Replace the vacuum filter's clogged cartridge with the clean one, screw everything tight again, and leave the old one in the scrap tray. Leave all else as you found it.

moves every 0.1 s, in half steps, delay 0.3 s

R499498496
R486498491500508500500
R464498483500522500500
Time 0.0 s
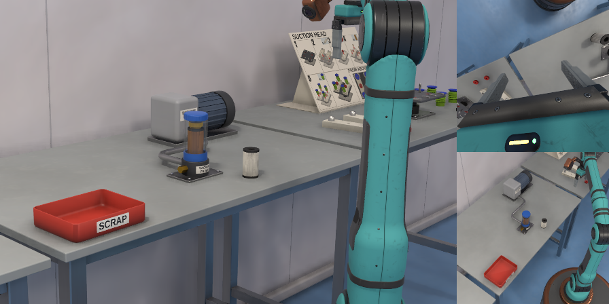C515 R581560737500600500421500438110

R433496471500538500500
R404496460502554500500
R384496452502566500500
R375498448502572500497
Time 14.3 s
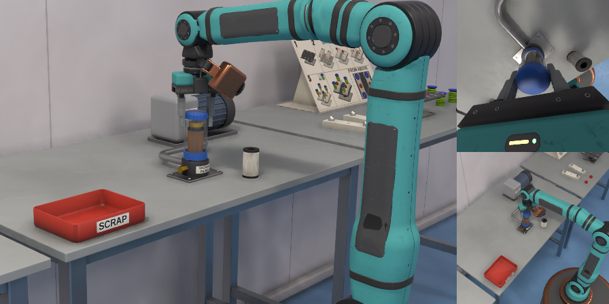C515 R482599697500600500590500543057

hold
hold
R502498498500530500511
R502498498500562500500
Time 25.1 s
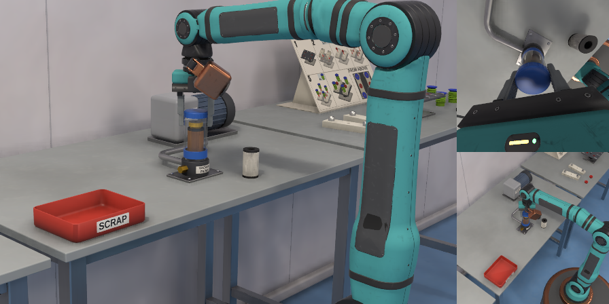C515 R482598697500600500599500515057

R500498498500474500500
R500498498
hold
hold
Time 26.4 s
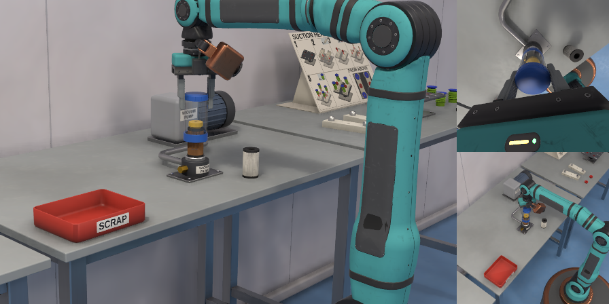C515 R482584697500600500600500506057

R484458432500608502500
R476484403500604500500
R470508382500604500500
R469524378500608502500
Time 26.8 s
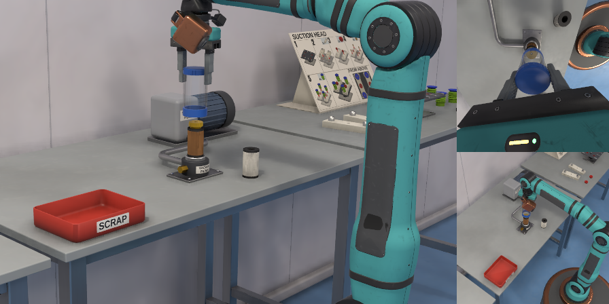C515 R481570692500600500581500442057

R475548395500614502500
R481570418498620502500
R490596451498626502500
R495616475500626502500
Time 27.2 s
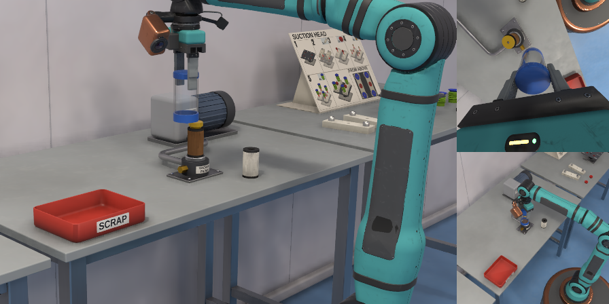C515 R476574673501600501531501405057

R500628490500602502500
R503626495500570502500
R504606497500538502500
R504582497
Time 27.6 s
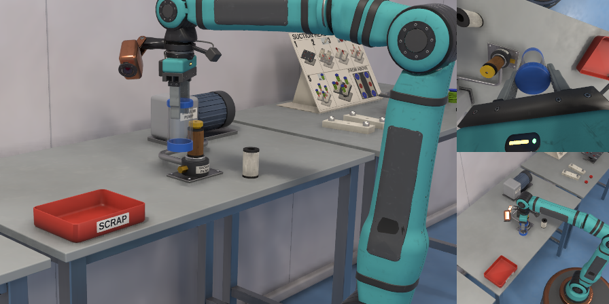C515 R474592667501600500462500407057

R502556498
R502538500
R502522500
hold
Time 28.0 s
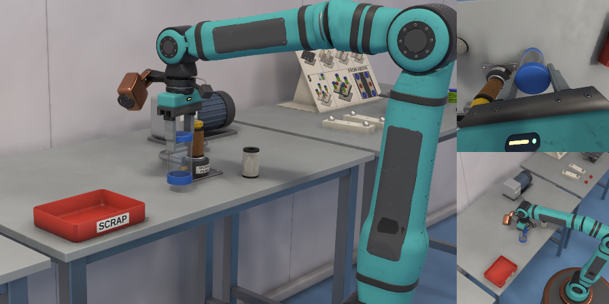C515 R475608667500600500447500415057

hold
hold
R502498500
hold
hold
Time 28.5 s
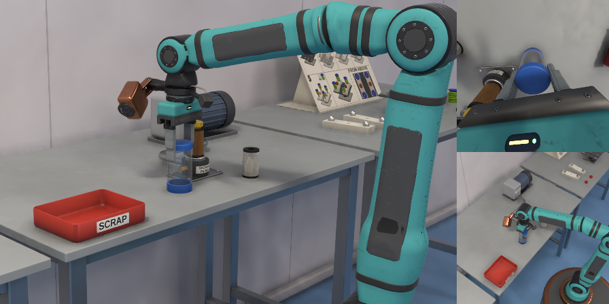C515 R475610667500600500447500415057

hold
hold
hold
hold
hold
R502498500500500500520
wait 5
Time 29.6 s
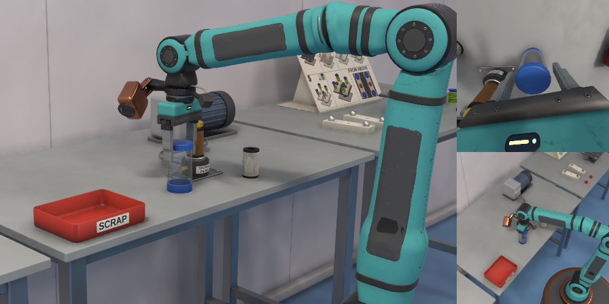C515 R475610667500600500447500415077

R502478498500524500500
R502458498502552500500
R502428500502584500500
R502410502502608500497
R505408513500624500500
R509418525500630500500
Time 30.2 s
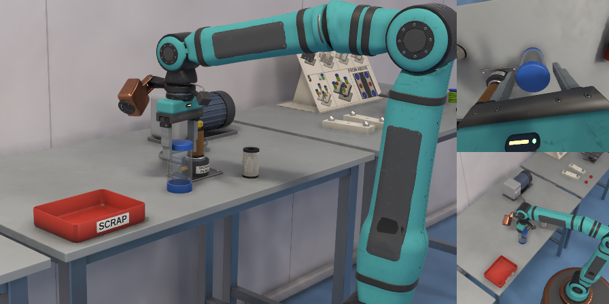C515 R475607667500600500434500425077

R513440544500632500500
R518460560500632500500
R524478577500632500500
R525490585500632500497
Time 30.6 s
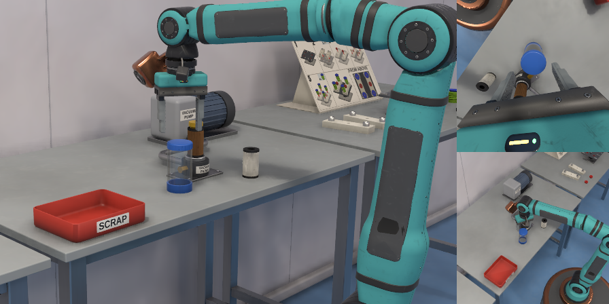C515 R475592670500600500401500487074

R526496591502632498500
R526498591502632498496
R524506579502632498500
R519514564502632500494
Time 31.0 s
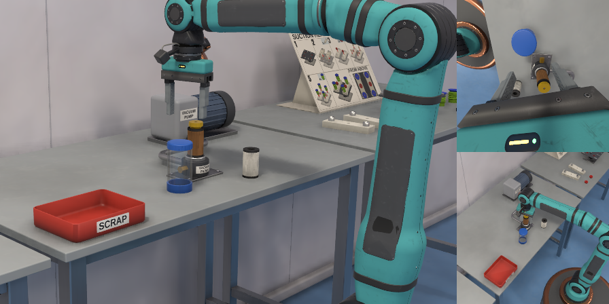C515 R479589682499600499420500560071

R512524540500634500500
R507532523500630500495
R504536509500614498500
R503534504500590498492
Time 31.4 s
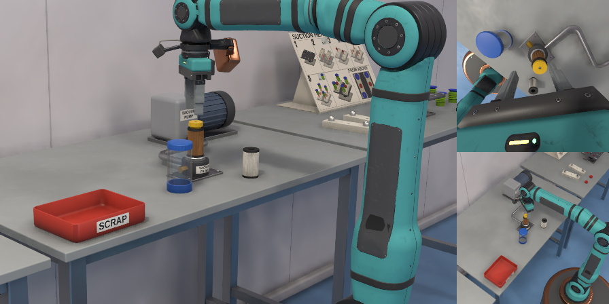C515 R482590695500600500485500599063

R502530500500556500500
R502526498
R502516498500508500500
hold
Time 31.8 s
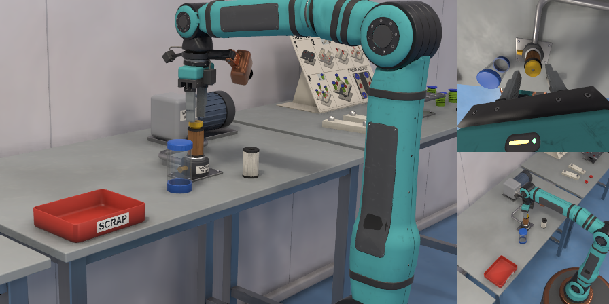C515 R482596697500600500546500589050

hold
hold
hold
R502498500500500500460
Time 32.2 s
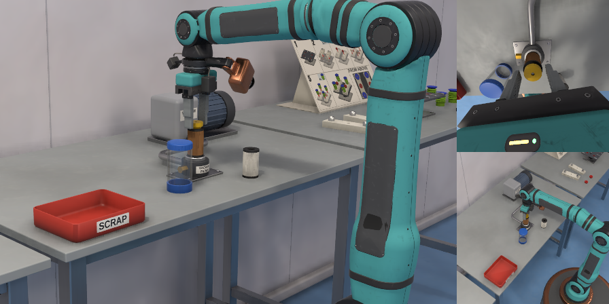C515 R482599697500600500553500585050

R502498500500500500460
R502498500500500500460
R502498500500500500490
R502498500500500500490
R502498500500500500490
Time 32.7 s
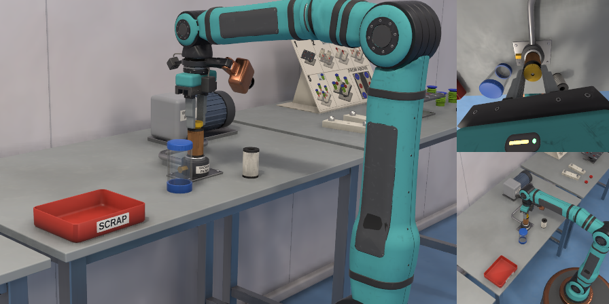C515 R482599697500600500552500585032

R502498500500484500500
R502498500500456500500
R502498500500420500500
R502498500500390500500
R502498500500370500500
R502498500500362500500
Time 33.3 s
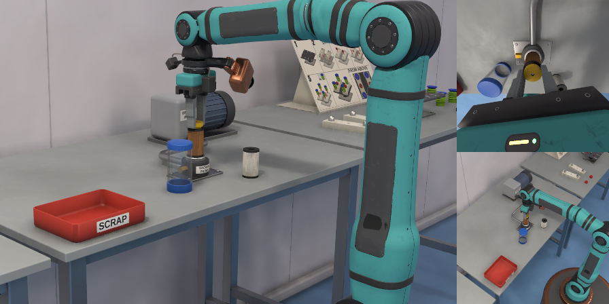C515 R482599697500600500540500592032

R502498500500360502500
R502498500500358502500
R502498500500358500500
R502498500500358500500
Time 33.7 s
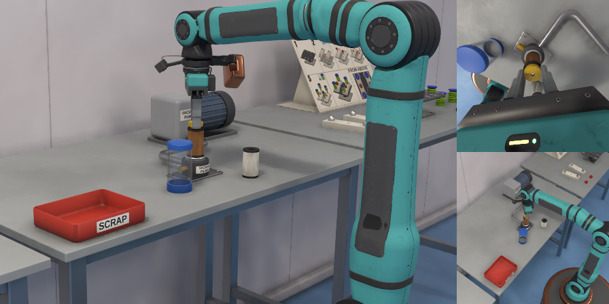C515 R482599697501600500468500595032

R502498500500360500500
R502498500500360500500
R502498500500358500500
R502498500500358500500
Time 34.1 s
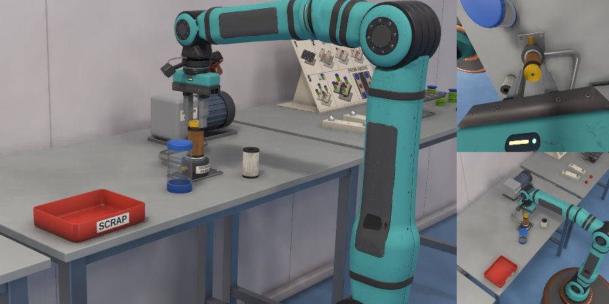C515 R482599697500600500409500541032

R502498500498358500500
R502498500498360500500
R502498500500360500500
R502498500500358500500
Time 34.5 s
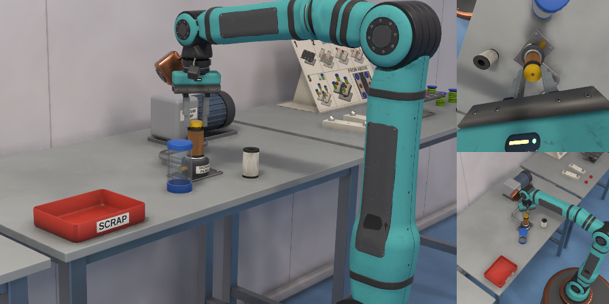C515 R482599697500600501408500460032

R502498500500358500500
R502498500500358498500
R502498500500360498500
R502498500500360498500
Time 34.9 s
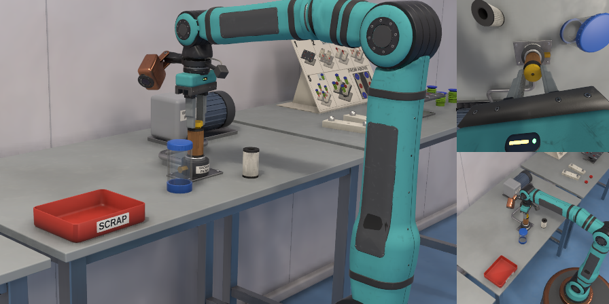C515 R482599697500600500467500406032

R502498500500358498500
R502498500500358498500
R502498500500358498500
R502498500500360498500
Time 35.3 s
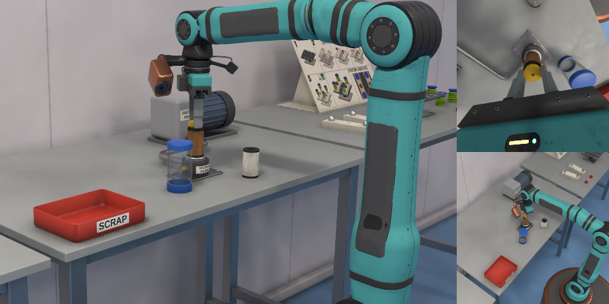C515 R482599697500600500547500411032

R502498500500360500500
R502498500502358500500
R502498500502372500500
R502498500502396500500
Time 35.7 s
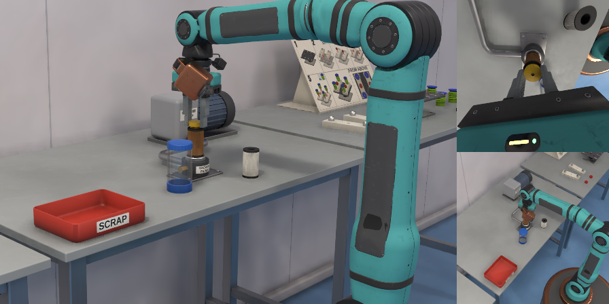C515 R482599697500600500597500474032

R502498500502430500500
R502498500502462500500
hold
hold
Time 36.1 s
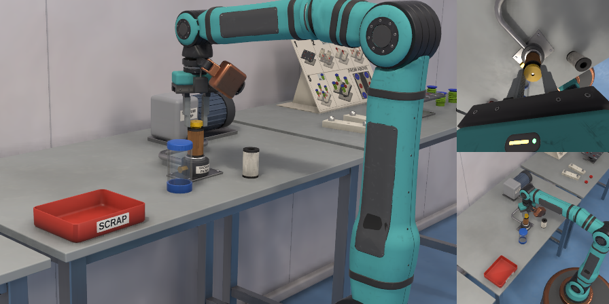C515 R482599697500600500590500543032

hold
hold
R502498500502528500512
R502498500500558500500
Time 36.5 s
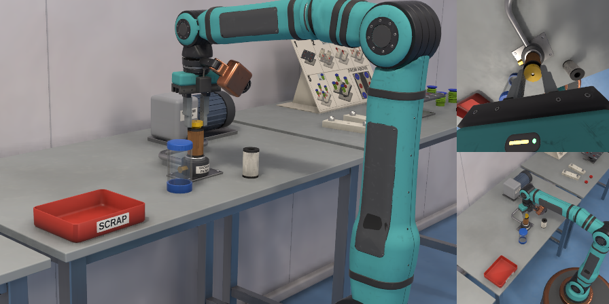C515 R482599697500600500585500553032

R502498500500592500500
R502498498500614500500
R502498498500626500500
R502498498500630500500
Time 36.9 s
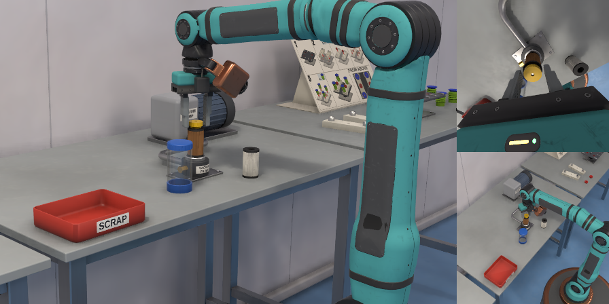C515 R482599697500600500596500528044

R502498500500632500500
R502498500500632500500
R502498500500632502500
R502498498502632502500
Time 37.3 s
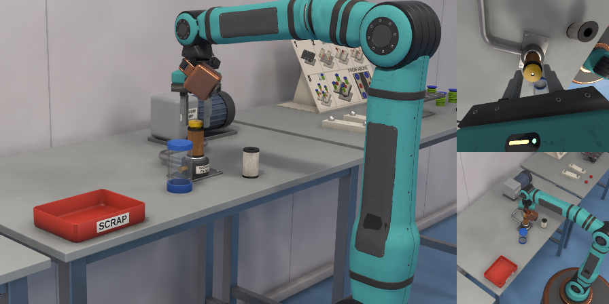C515 R482599697500600500590500456044

R502496498502632502500
R502496498500632500500
R502498500500632502500
R502498500500632502500
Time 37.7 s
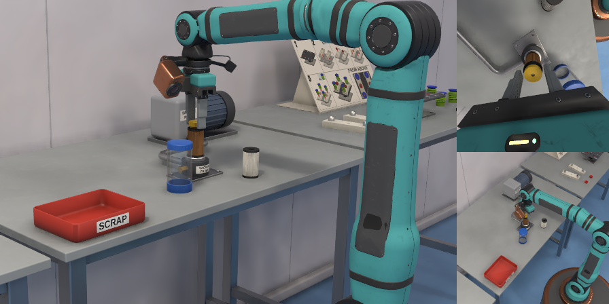C515 R482599697500600500533500406044

R502498498500632502500
R502498498500632500500
R500498498500632500500
R500498500502632500500
